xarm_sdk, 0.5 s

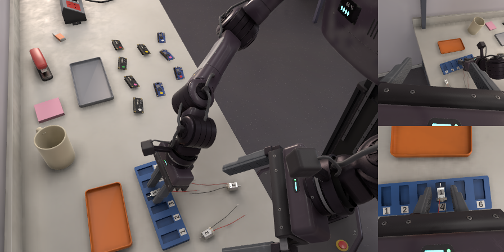R 611 51 27, 51 2 -86, 5 -100 0, 36. L 534 275 311, 67 -36 -65, -38 -92 12, 110. Camera 658 457 736, -21 -62 -76, -95 32 -1
right.set_servo_cartesian([611.2, 51.1, 26.7, 179.7, -30.9, 3.2])
right.set_gripper_position(275)
left.set_servo_cartesian([533.9, 275.5, 311.0, 169.2, -48.7, -14.3])
left.set_gripper_position(850)

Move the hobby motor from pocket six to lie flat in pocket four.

right.set_servo_cartesian([611.5, 51.3, 40.0, 179.9, -31.5, 3.0])
right.set_gripper_position(312)
left.set_servo_cartesian([533.9, 275.3, 311.0, 169.3, -48.8, -14.4])
